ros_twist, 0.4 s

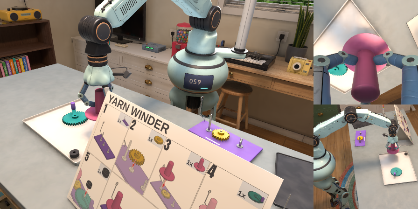R 543 -357 131, 1 0 -100, 97 -26 1, 32, tips 0 -25 132, 21 12 132, -21 11 132. Base. Camera 1210 -110 515, -88 -8 -47, -11 99 4

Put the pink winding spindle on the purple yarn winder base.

twist: {linear: {x: -0.061, y: 0.238, z: 0.079}, angular: {x: 0.01, y: 0.00, z: 0.13}}
gripper: {position: 0.017}
thumb: {thumb_x: 0.000, thumb_y: 0.000, thumb_z: 0.000}
index: {index_x: 0.000, index_y: 0.000, index_z: 0.000}
middle: {middle_x: 0.000, middle_y: 0.000, middle_z: 0.000}
cmd_vel: {linear: {x: 0.000, y: 0.000}, angular: {z: 0.000}}
